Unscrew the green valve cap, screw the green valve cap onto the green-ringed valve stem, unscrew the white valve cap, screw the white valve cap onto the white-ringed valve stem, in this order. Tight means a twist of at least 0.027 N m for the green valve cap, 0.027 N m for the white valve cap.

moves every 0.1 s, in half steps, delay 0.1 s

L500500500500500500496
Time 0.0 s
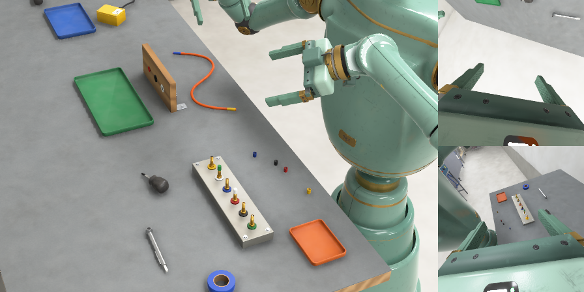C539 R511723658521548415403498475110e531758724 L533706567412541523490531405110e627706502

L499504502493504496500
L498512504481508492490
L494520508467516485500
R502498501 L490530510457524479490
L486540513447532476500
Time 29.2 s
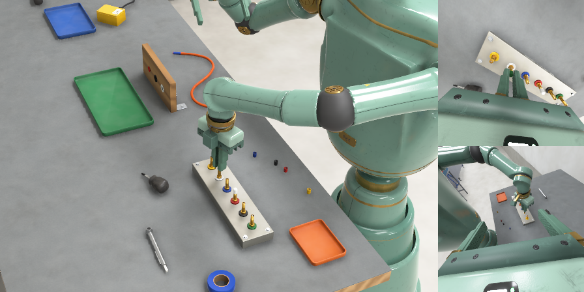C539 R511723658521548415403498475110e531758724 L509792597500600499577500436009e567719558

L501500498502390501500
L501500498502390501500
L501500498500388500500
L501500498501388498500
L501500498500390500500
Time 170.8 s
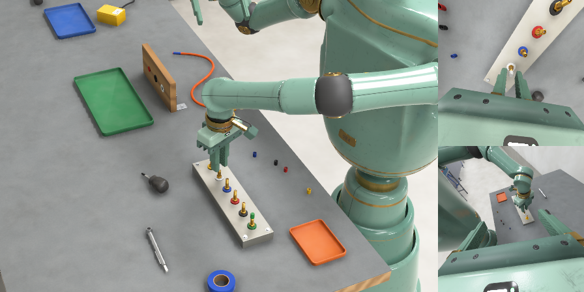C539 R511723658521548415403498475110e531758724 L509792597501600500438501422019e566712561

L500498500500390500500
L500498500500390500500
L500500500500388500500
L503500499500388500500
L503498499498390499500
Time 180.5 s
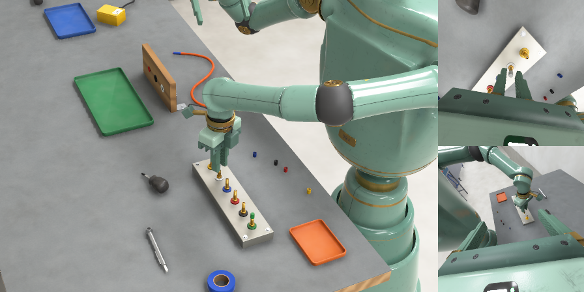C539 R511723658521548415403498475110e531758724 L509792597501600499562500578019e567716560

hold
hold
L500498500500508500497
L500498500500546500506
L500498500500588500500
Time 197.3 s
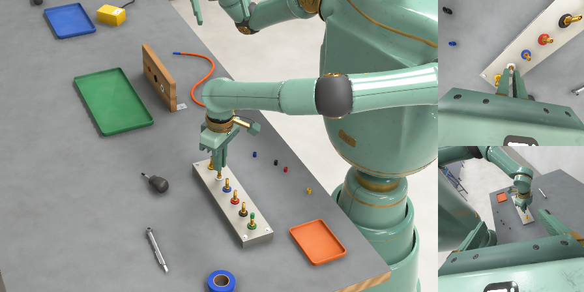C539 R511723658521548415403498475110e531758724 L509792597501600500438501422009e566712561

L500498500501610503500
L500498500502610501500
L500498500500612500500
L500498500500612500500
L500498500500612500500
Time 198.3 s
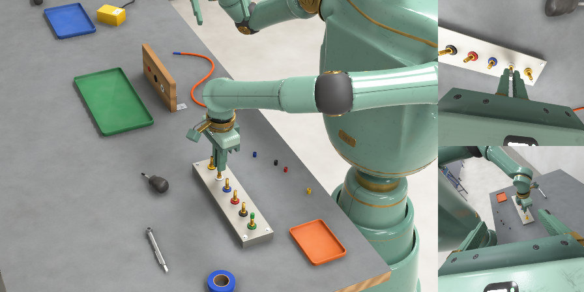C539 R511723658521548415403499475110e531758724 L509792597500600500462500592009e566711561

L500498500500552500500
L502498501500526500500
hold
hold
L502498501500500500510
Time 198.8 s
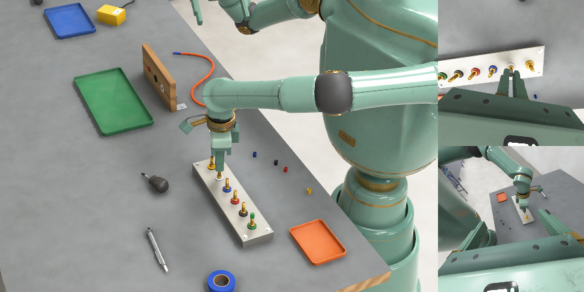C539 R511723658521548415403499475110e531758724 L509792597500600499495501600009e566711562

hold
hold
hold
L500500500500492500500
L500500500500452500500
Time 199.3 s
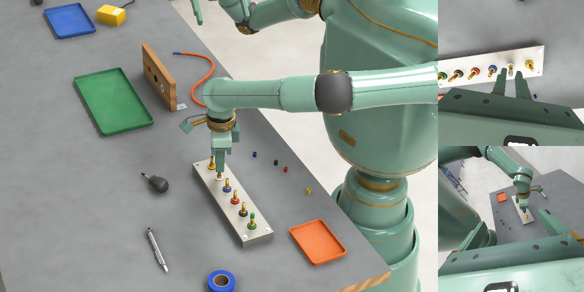C539 R511723658521548415403498475110e531758724 L509792597501600500495501600019e566711562

L501498498500412500500
L501498498500392500500
L500500500500388500500
L502500501500388500500
L502498501500390500500
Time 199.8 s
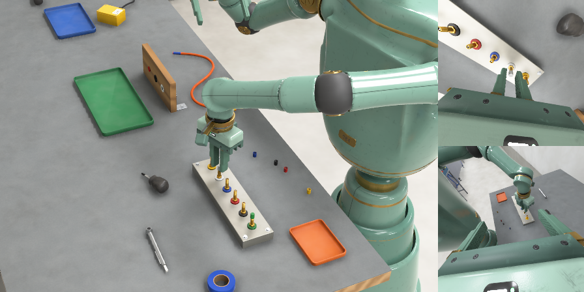C539 R511723658521548415403498475110e531758724 L509792597501600499421501561019e566711562

L500498500500390500500
L500500500500388500500
L502500501500388500500
L502498501500390500500
L500498500500390500500
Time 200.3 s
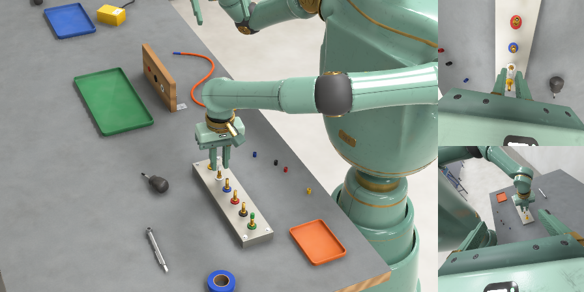C539 R511723658521548415403498475110e531758724 L509792597501600500407501462019e566711562

L500500500500390500500
L501500498499388502500
L501498498499388502500
L500498500500390500500
L502500501500390500500
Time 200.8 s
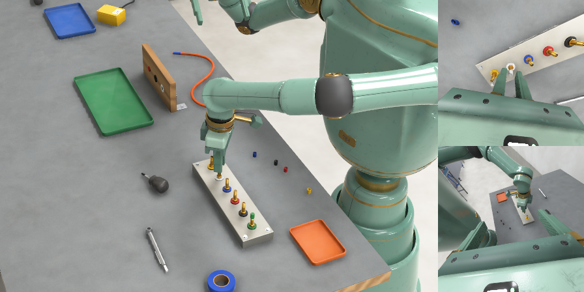C539 R511723658521548415403498475110e531758724 L509792597500600500486500401019e566712561

L502500501500388500500
L502498501500388500500
L502498501500390500500
L500500500500390500500
L501500498500390500500
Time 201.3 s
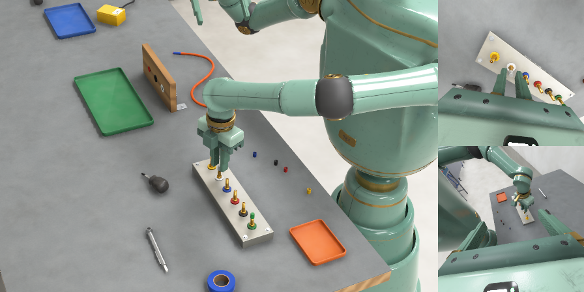C539 R511723658521548415403498475110e531758724 L509792597500600500579500438019e566712560

L503500499501390498500
L502500501501388498500
L500498500500388500500
L500498500500390500500
L501500498500394500500
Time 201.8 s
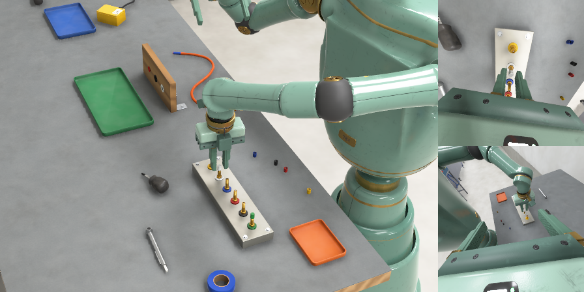C539 R511723658521548415403498475110e531758724 L509792597500600500593500537019e567714560

L503500499500416500500
L502498501500444500500
L500498500500474500500
L500500500500492500500
hold
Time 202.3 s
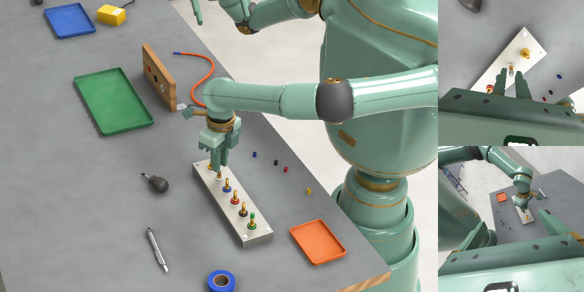C539 R511723658521548415403498475110e531758724 L509792597500600500559500581019e567714560

hold
L502498501500502500488
hold
hold
hold
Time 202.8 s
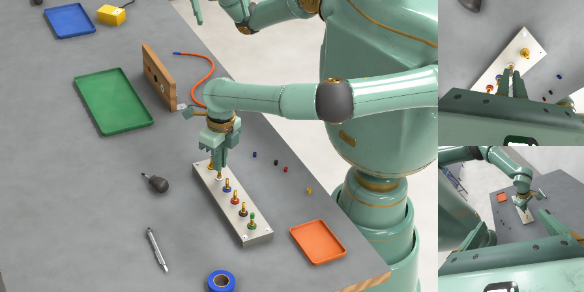C539 R511723658521548415403499475110e531758724 L509792597500600500560500580009e567714560

L500498500500508500500
L500498500500546500500
L500498500500586500500
L500498500500606500500
L500498500500610500500
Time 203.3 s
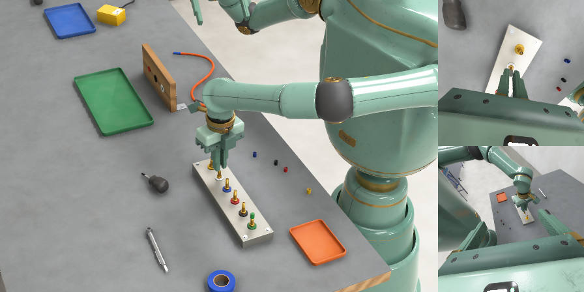C539 R511723658521548415403498475110e531758724 L509792597501600500588500548009e567714560

L502498501500610500500
L502498501499610502500
L502498501500610500500
L502498501500610500500
L502498501502610501500
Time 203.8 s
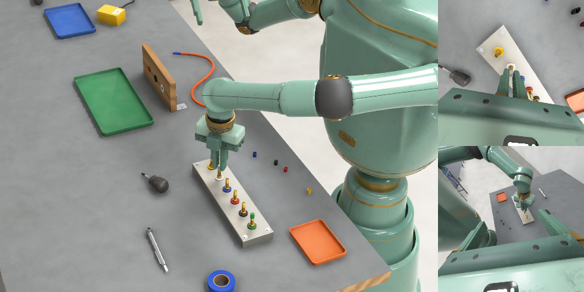C539 R511723658521548415403499475110e531758724 L509792597501600500586499449009e566713561

L502498501502610501500
L502498501500610500500
L502498501500610500500
L502498501500610500500
L502498501500610500500
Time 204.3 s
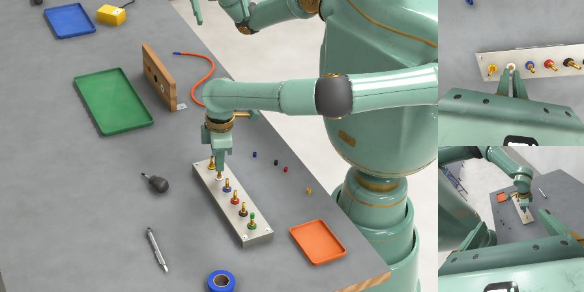C539 R511723658521548415403499475110e531758724 L509792597501600500500500400009e566712561

L502498501500610500500
L502498501502610501500
L500498500502612501500
L500498500500610500500
L500498500499610502500
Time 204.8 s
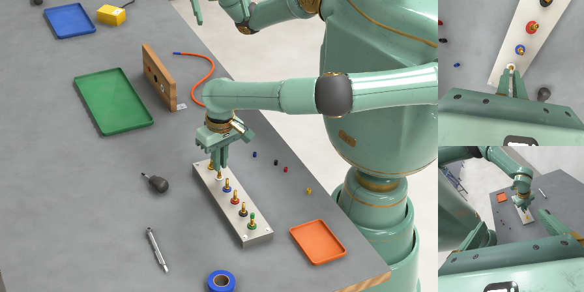C539 R511723657521548415403498475110e531758724 L509792597501600500413501450009e566712561

L500498500500610500500
L500498500500610500500
L500498500502610501500
L500498500502610501500
L500498500500604500500
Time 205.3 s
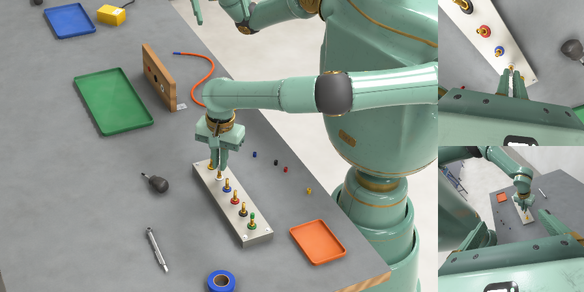C539 R511723658521548415403498475110e531758724 L509792597501600500413501549009e566711562

L500498500500576500500
L500498500500544500500
L500498500500520500500
L500498500500508500500
L502498501499504502500
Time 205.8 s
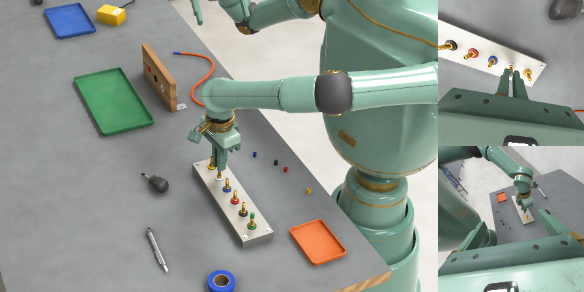C539 R511723658521548415403498475110e531758724 L509792597501600500447501585009e566711562

hold
L500498500500500500500
hold
hold
L500498500500544500500
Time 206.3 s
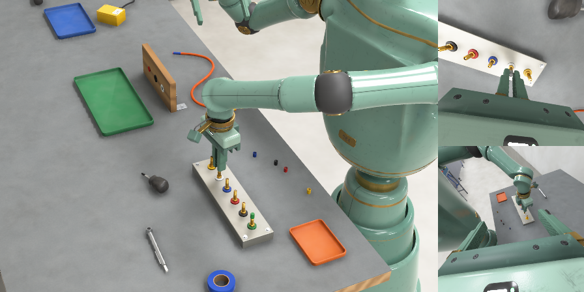C539 R511723658521548415403498475110e531758724 L509792597501600499448501585009e566711562

L500498500500584500500
L500498500502572501500
L502498501502542501500
L502498501500520500500
L502500501500510500500
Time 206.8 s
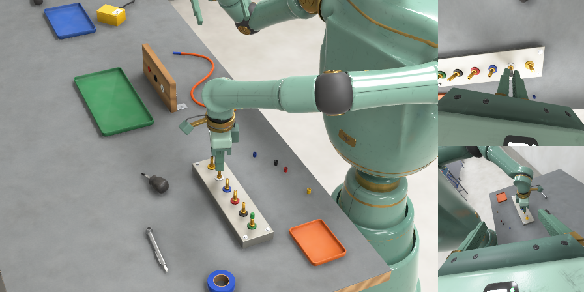C539 R511723658521548415403499475110e531758724 L509792597501600500495500600008e566711562

hold
hold
L500500500500500500511
hold
hold
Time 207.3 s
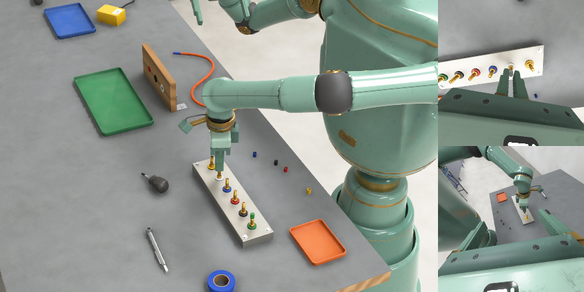C539 R511723658521548415403498475110e531758724 L509792597501600500498500600019e566711562

hold
L502496501500500500511
L502486501
L501474498499500502500
L503458499501500507500
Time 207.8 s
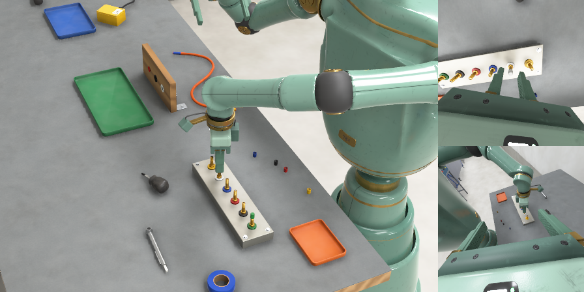C539 R511723658521548415403499475110e531758724 L509791597500600500498500600030e566710562

L504444500502500513500
L507434499504500522500
L512430499504500531500
L517428498505500534500
L522430498505500532500
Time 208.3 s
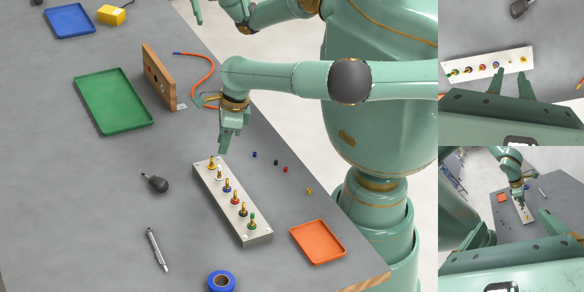C539 R511723658521548415403499475110e531758724 L511774597480598502498497600030e571697551

L527440496504500531500
L530448498505500530500
L528460499506500523500
L522474498502500517500
L512488499
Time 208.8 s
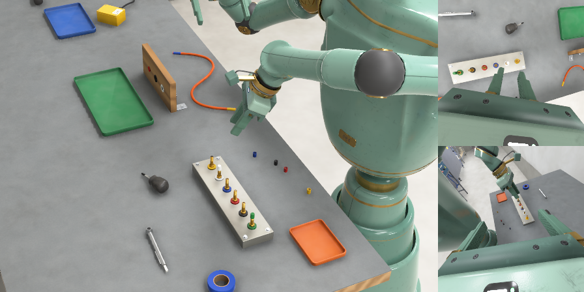C539 R511723658521548415403498475110e531758724 L518760596455589507499492600030e581684539

L503496499501500503500
hold
hold
hold
hold
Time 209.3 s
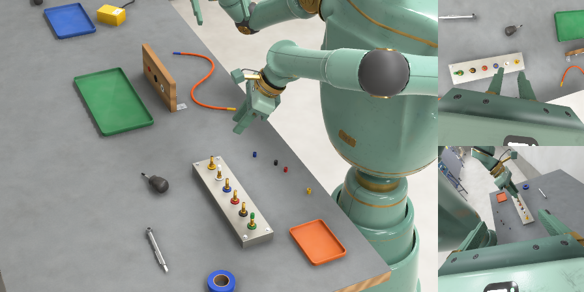C539 R511723657521548415403498475110e531758724 L519760596453588507500492600030e583682537

hold
hold
hold
L502500501
hold
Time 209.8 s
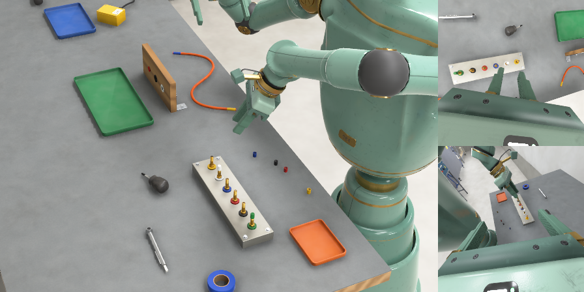C539 R511723658521548415403498475110e531758724 L519760596453588507500492600030e583682537

done
